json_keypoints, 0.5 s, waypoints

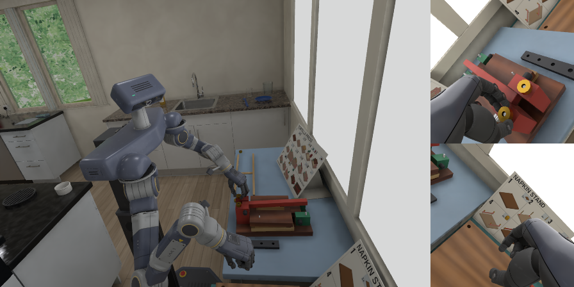R 414 -359 242, 0 0 -100, 99 17 0, 18, tips 15 24 125, 16 69 125, 7 44 74, -10 40 66, -22 39 59. L 375 93 139, 0 -1 -100, -93 38 0, 19, tips 16 -32 124, 23 -65 125, 6 -67 125, -10 -40 64, -21 -39 58. Base. Camera 487 -846 887, -18 88 -43, 98 13 -13
{"right": {"points": [414.3, -359.0, 362.0, 395.5, -362.5, 242.0, 432.8, -356.0, 241.9], "thumb": [15.0, 23.6, 124.8], "index": [15.6, 69.1, 125.4], "middle": [6.6, 43.7, 73.8], "ring": [-9.9, 40.0, 65.7], "little": [-21.6, 39.1, 59.0]}, "left": {"points": [375.8, 94.1, 259.4, 357.2, 100.5, 139.5, 393.4, 85.7, 139.4], "thumb": [15.5, -31.9, 123.7], "index": [23.4, -65.5, 124.9], "middle": [6.4, -66.6, 124.8], "ring": [-9.8, -40.1, 64.3], "little": [-21.2, -39.3, 58.2]}, "base": [0.0, 0.0, 0.000]}

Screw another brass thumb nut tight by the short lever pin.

{"right": {"points": [414.4, -357.8, 362.3, 395.8, -361.4, 242.3, 432.9, -354.9, 242.3], "thumb": [15.2, 22.8, 124.8], "index": [15.5, 69.0, 125.4], "middle": [6.5, 43.9, 73.9], "ring": [-9.9, 39.9, 65.7], "little": [-21.4, 39.1, 59.0]}, "left": {"points": [377.2, 95.4, 258.3, 373.4, 106.7, 138.3, 379.7, 84.9, 138.2], "thumb": [15.7, -39.7, 121.7], "index": [22.6, -61.6, 123.5], "middle": [6.1, -62.6, 123.1], "ring": [-9.8, -39.9, 58.6], "little": [-20.1, -40.3, 54.8]}}
